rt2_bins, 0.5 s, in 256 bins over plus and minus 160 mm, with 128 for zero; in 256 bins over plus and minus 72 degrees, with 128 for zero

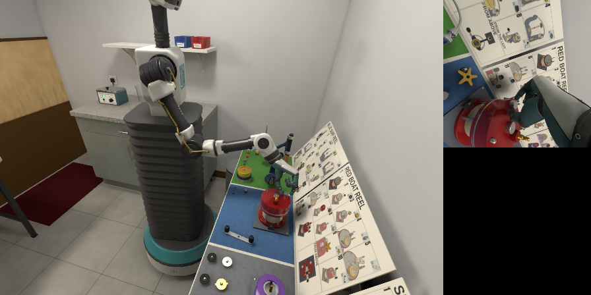R 558 -361 135, 2 -50 -86, 100 3 0, 14, tips 15 26 124, 15 67 126, 6 44 73, -10 40 66, -22 40 59. Base. Camera 334 -1015 712, -6 86 -51, 100 8 2

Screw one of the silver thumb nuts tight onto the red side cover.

0 128 128 128 128 128 128 255 131 150 120 133 106 118 128 128 126 128 128 125 129 128 126 128 128 128
